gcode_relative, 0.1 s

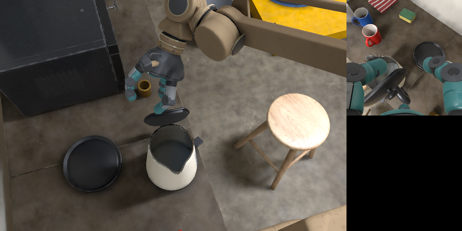R 511 448 1200, -50 54 -68, 87 34 -37, 88, tips 0 -38 120, 36 21 122, -72 41 119. Camera 139 506 1890, 41 -13 -90, -29 -96 0

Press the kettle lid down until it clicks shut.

G91 G1 X-9.6 Y0.9 Z1.2 A0.0 B0.0 C0.0 S85.7
